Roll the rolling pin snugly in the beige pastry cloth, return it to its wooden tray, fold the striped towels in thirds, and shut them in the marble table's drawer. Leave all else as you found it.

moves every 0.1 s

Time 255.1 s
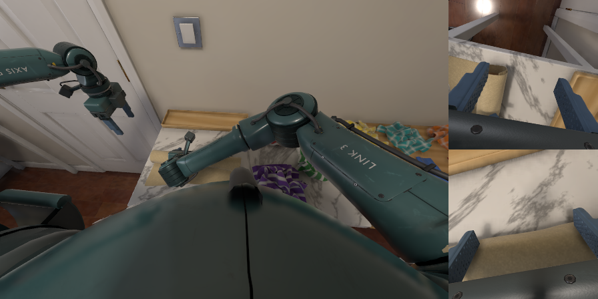C554 R471623339506564576600500491110e532552305 L411598348500600500508500600076e376526283 E506554

R500493508
R501500514
R501511518
R501518521
R501518519
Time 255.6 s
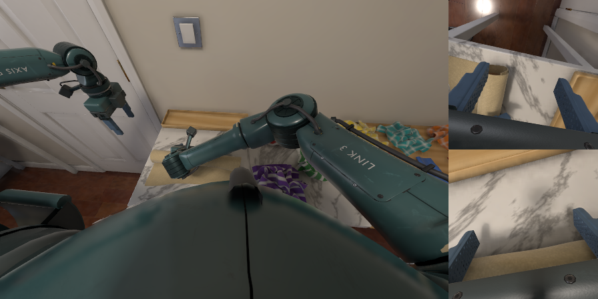C554 R471625345507564576600500491110e532553305 L411597348500600500508500600076e376526283 E506554

R500513509e500512497
R499508499e501510498
R500504497e501507499
hold
hold
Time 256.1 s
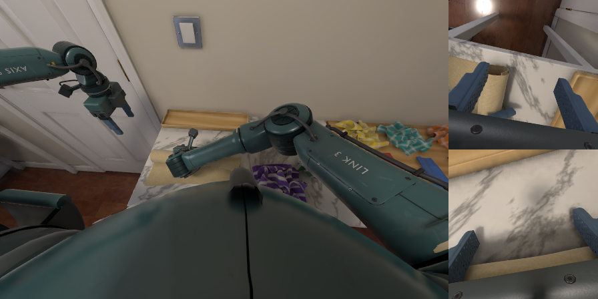C554 R471630348507564576600500491110e533557304 L411597348500600500508500600076e376526283 E506554

hold
R500501499
R500502498
hold
hold
hold
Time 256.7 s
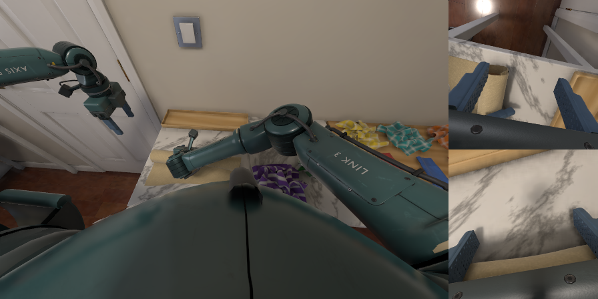C554 R471630348507564576600500491110e533557304 L411597348500600500508500600076e376526283 E506554

R499502499
R499503498
hold
hold
hold
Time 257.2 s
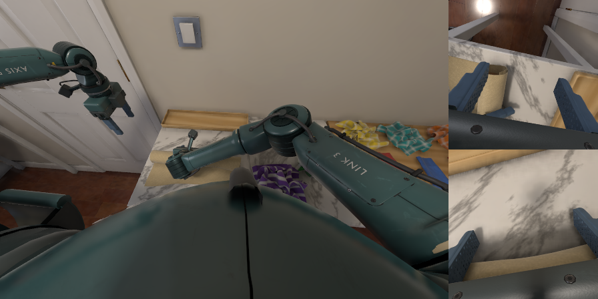C554 R471631348507564576600500491110e532557304 L411597348500600500508500600076e376526283 E506554

R500501495
R500499492
R499498490
R499498491
R499498491500500500500
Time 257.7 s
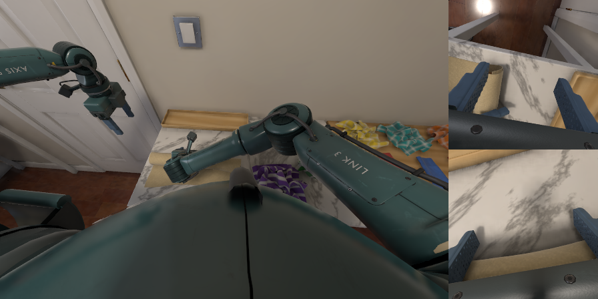C554 R471629344507564576600500492110e532557304 L411597348500600500508500600076e376526283 E506554

R500498491
R499498490
R500498490
R499498490
R499498491
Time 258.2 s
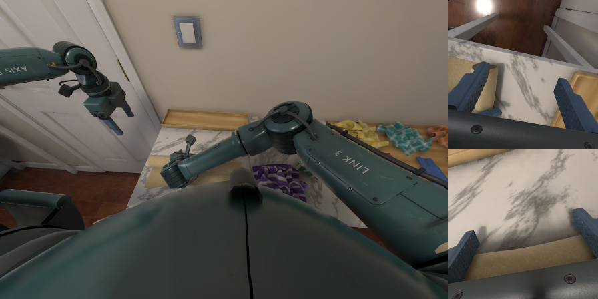C554 R471628339507564576600500491110e532556304 L411597348500600500508500600076e376526283 E506554

R499498491
R500498491
R500498491
R499498490
R499498490
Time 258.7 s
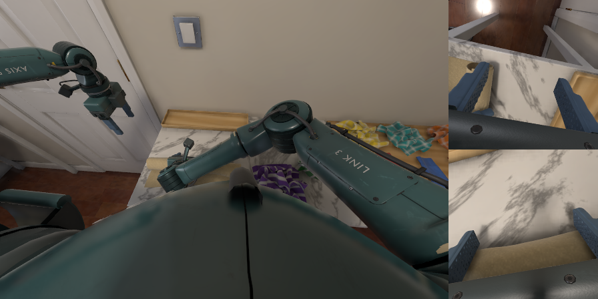C554 R470626335507564576600500491110e532555304 L411597348500600500508500600076e376526283 E506554

R499498490
R499498491
R499498491
R499498490
R500497490
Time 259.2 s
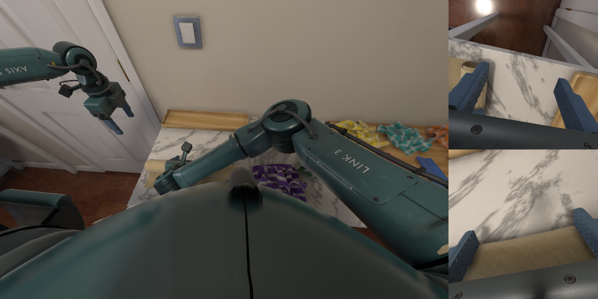C554 R470624330507564576600500492110e531555304 L411597348500600500508500600076e376526283 E506554

R500498491
R499498492
R499499494
R500500497
hold
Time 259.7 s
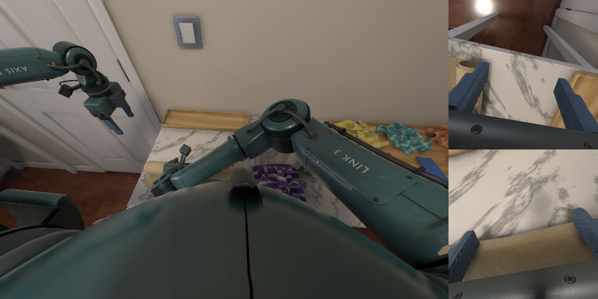C554 R470623327507564576600500491110e530554304 L411597348500600500508500600076e376526283 E506554

hold
R500498502
R500496504
R500494506
R501496506
R501504511
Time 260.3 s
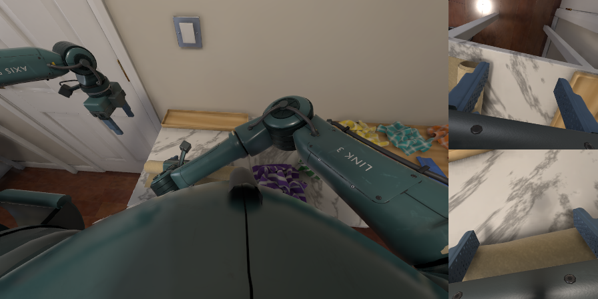C554 R470622329507564576600500491110e531553305 L411597348500600500508500600076e376526283 E506554

R501512517e503508499
R501517521
R501517519
R500513509
R499509499
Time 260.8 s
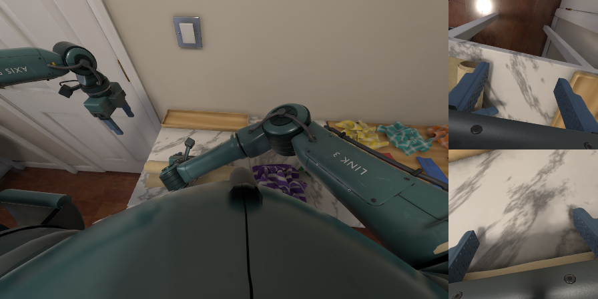C554 R470629337507564576600500491110e531557304 L411597348500600500508500600076e376526283 E506554

hold
hold
R500500499
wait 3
R500501499
R500502499
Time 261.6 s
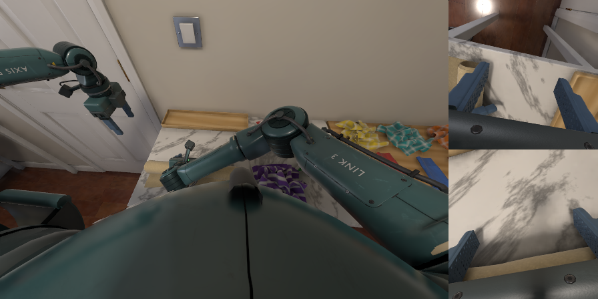C554 R470630336507564576600500491110e531558303 L411597348500600500508500600076e376526283 E506554

R500502499
hold
hold
R499500496
R499498493
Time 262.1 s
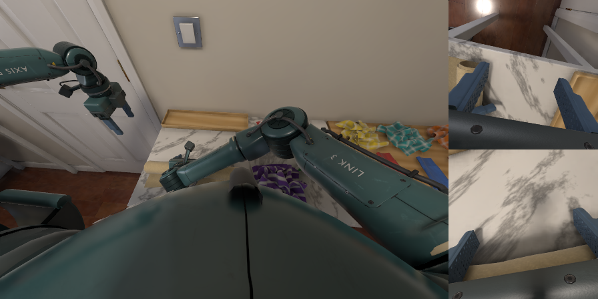C554 R470631336507564576600500491110e531558303 L411597348500600500508500600076e376526283 E506554

R499497491
R500498491
R500498491
R499497491
R499498491
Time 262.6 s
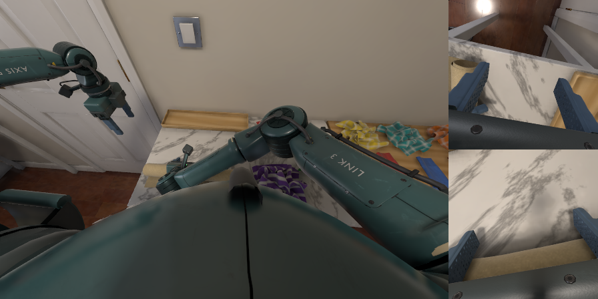C554 R470629331507564576600500492110e530557303 L411597348500600500508500600076e376526283 E506554

R500498492
R500498492
R500498492
R499497491
R499497491
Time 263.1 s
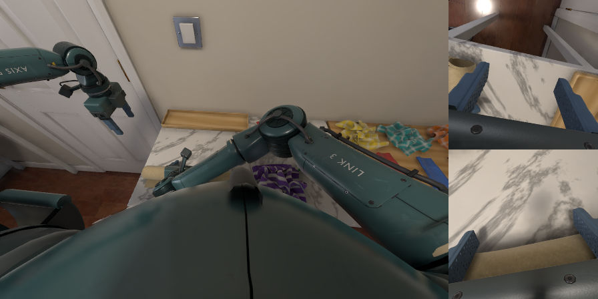C554 R469627326507564576600500492110e529557303 L411597348500600500508500600076e376526283 E506554

R500498491
R500498492
R499499495
hold
hold
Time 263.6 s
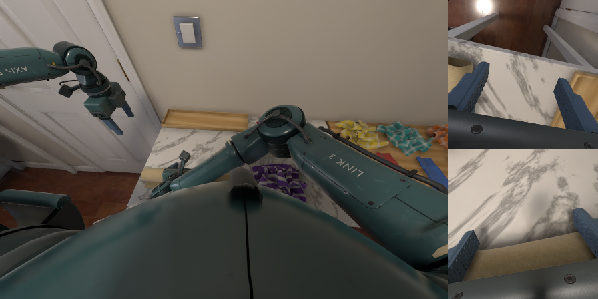C554 R469626324507564576600500492110e529557303 L411597348500600500508500600076e376526283 E506554

R500497503
R501493506
R501491508
R501490507
R504487506
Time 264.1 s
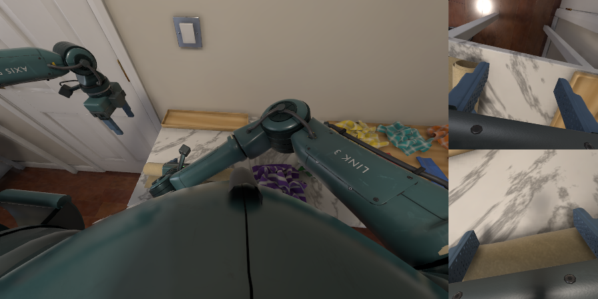C554 R469622327506564576600500491110e530554304 L411597348500600500508500600076e376526283 E506554

R507484505e509493505
R508483504
R508482503
R508482503
R510483503500500500493
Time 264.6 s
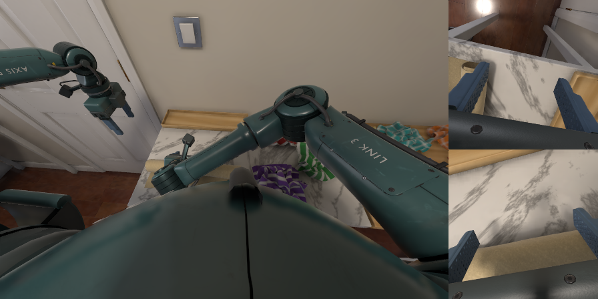C554 R474613328506564576600500491110e536549307 L411597348500600500508500600076e376526283 E506554

R519486501496500500500
R528489499492500500500
R533491498490501501494
R533491498490501501500
R532491498490501500494
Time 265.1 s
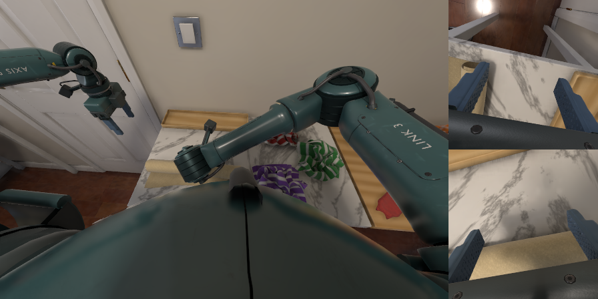C554 R489607328506575566600500491093e552542310 L411597348500600500508500600076e376526283 E506554

R532491497490500500500e541491501
R533490497490500501494e541493498
R533490497490501501500
R533490498490501500494
R532491498491501500500
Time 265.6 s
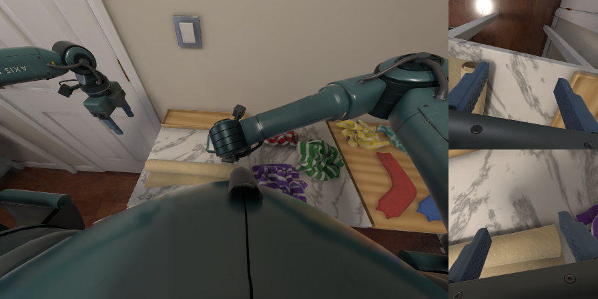C554 R506602326505586551600500490079e573537309 L411597348500600500508500600076e376526283 E506554

R532491498491501501494
R532490497490500501500
R533489496489500501495
R532490495488500501500
R532490494488500501500
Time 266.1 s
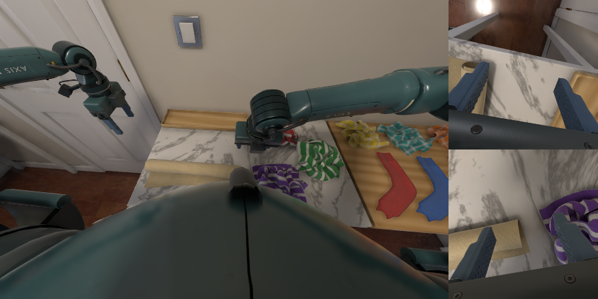C554 R523596324503594534600500490068e593532302 L411597348500600500508500600076e376526283 E506554

R532489494488500501496
R532489494488500501500
R532489494488500501500
R532489494488500500500
R532489495489500500496
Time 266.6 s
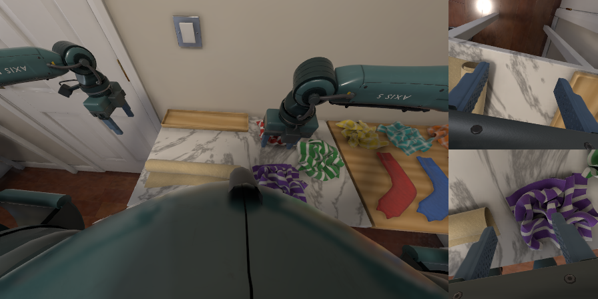C554 R539591321502599515600500490064e609530290 L411597348500600500508500600076e376526283 E506554

R532488495489500501500
R530489494489501501500
R519493496493501500500
R507498499497500500500
hold
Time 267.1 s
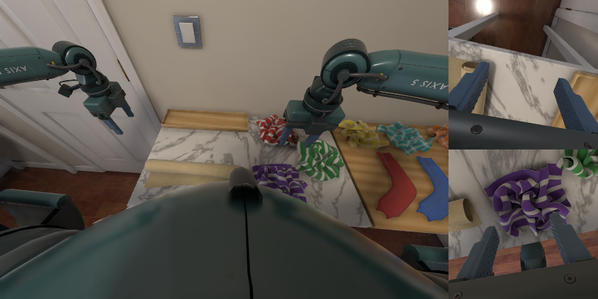C554 R551587319500600500599500490060e616530283 L411597348500600500508500600076e376526283 E506554

hold
L515503492498500500500
L530506484496500501500
L537507481495500501500
L537506481495500500503e510494514
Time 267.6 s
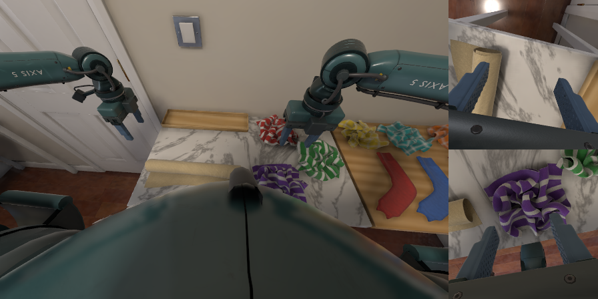C554 R551587319500600500599500490060e616530283 L423599342499600495508505600077e378525286 E506554

L536507480495500500500e511494515
L536507480495500500500e512496516
L536507481495500500500e515496518
L536507481495500500500
L534507481495500500500
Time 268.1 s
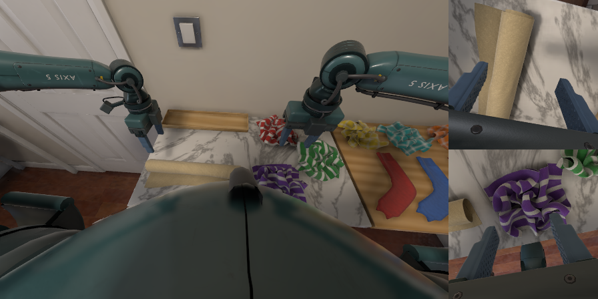C554 R551587319500600500599500490060e616530283 L440603332498599487508513599079e386523295 E506554

L533508482495500500500
L530510484494500500500
L528512485493500500500
L526513487493500500500
L524514488493500500500
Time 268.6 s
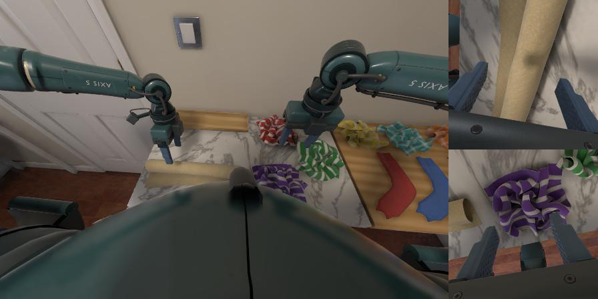C554 R551587319500600500599500490060e616530283 L455608324498597476508524597079e396525305 E506554

L523514487493500500500
L523513488493500500500
L523513488493500500500
L522513488493500500500e522508513
L514508492
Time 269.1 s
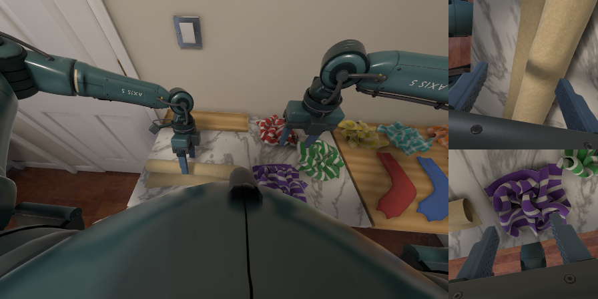C554 R551587319500600500599500490060e616529283 L468616317497593463508537592079e407530313 E506554

hold
L500500500500500500500
hold
R499501500501500500496
R491507501507500499500
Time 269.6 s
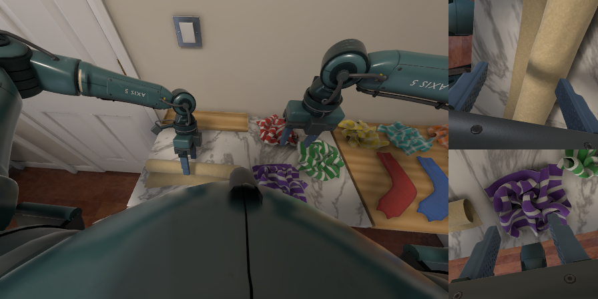C554 R550587319500600502599500490056e616530283 L469616317497593463508538592079e409530314 E506554

R482514503513500498496e493500509
R477516504516499498500
R477516504516499498496
R477516503516500499500
R477515503517500499496
